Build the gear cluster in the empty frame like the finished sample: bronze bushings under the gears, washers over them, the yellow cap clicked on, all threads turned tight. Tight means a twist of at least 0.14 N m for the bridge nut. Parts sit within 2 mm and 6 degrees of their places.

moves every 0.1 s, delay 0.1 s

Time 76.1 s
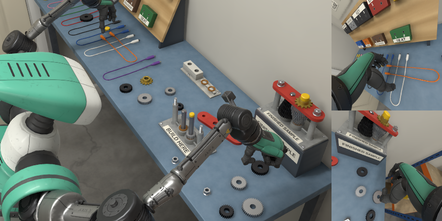C542 R563711436500600500598500517024t517520607i516574607m506544574r490540566l479539560e479686375 L444719621502600502468503405069t515496624i521412626m504411625r488411621l472410609e368720583

L472508551501486501500
L472509550501485500500
L472510550501485500500
L472510550501485500500
L472511550501486500500
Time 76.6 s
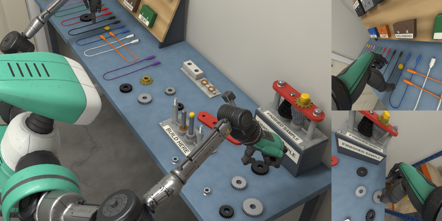C542 R563711436500600500598500517024t517520607i516574607m506544574r490540566l479539560e479686375 L429724647500600502493502400069t515496624i521412626m504411625r488411621l472410609e366721583

L472513550501486500500
L474514548501486500500
L477516543501488500500
L481516536501490500500
L487515525501493500500
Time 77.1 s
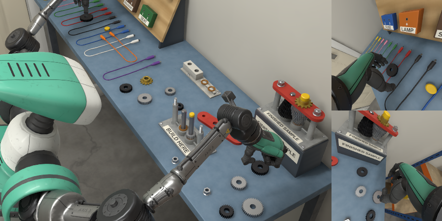C542 R563711436500600500598500517024t517520607i516574607m506544574r490540566l479539560e479686375 L416731670500600502516502401069t515496624i521412626m504411625r488411621l472410609e371719584

L494512515501496500500
L498507506501498500500
hold
hold
hold
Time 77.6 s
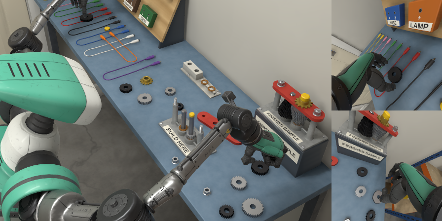C542 R563711436500600500598500517024t517520607i516574607m506544574r490540566l479539560e479686375 L413735676499600502522502402069t515496624i521412626m504411625r488411621l472410609e373718585

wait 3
L505506499
L509513498
L508518499
L503516500
L499510500
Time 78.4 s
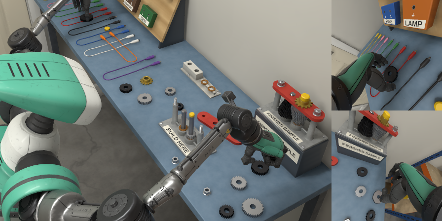C542 R563711436500600500598500517024t517520607i516574607m506544574r490540566l479539560e479686375 L416740675499600503521503402069t515496624i521412626m504411625r488411621l472410609e373719585

hold
L500500499
hold
hold
Lt500495500i500504500m500506500r500506500l500504500
Lt500489500i500510500m500511500r500512500l500510500
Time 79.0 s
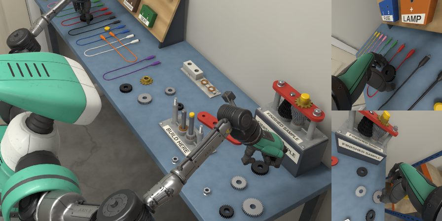C542 R563711436500600500598500517024t517520607i516574607m506544574r490540566l479539560e479686375 L416742675500600502522502402069t515495624i521412626m504411625r488411621l472410609e372719584

Lt500488500i500511500m500512500r500512500l500509500
L499500501t500499500i500499500m500499500r500504500l500503499
Lt500498500i500497500m500498500
Lt501492499i500500499m500499499
L500500500t501488499i500505499m500502499
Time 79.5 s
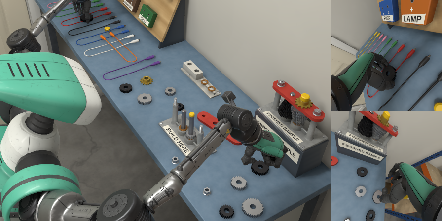C542 R563711436500600500598500517024t517520607i516574607m506544574r490540566l479539560e479686375 L415742675500600502521502402055t515488625i521417626m504418625r488421621l473419610e372719584

hold
Lt500487498i500509499m500508499r500505500l500505500
hold
Lr500505500
Lt500487498l500502500
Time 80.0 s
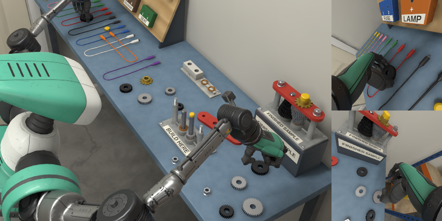C542 R563711436500600500598500517024t517520607i516574607m506544574r490540566l479539560e479686375 L416742675500600502522502402048t516484624i521421625m504420625r488425621l473423610e372719584

hold
hold
L503488495500502500500
L507477487500504500500
L514470474500507500500
L519472462500509500500
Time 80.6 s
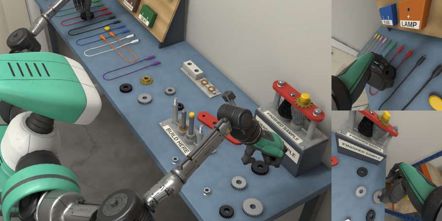C542 R563711436500600500598500517024t517520607i516574607m506544574r490540566l479539560e479686375 L417737672500600502518502402048t515484624i521421625m504420625r488427621l472425610e372719584

L524475455500512500500
L525479453500513500500
L526482452500513500500
L526484451499513500500
L526484450499513500500
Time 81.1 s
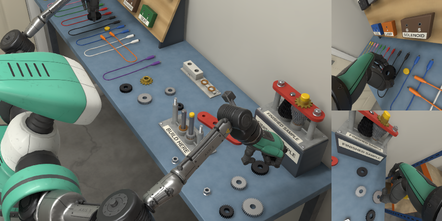C542 R563711436500600500598500517024t517520607i516574607m506544574r490540566l479539560e479686375 L428727652500600503500503400048t515484624i521421625m504420625r488427621l472425610e366719583

L526485451499513500500
L526486451499513500500
L527487451499514500500
L527488450499514500500
L527488450499514500500
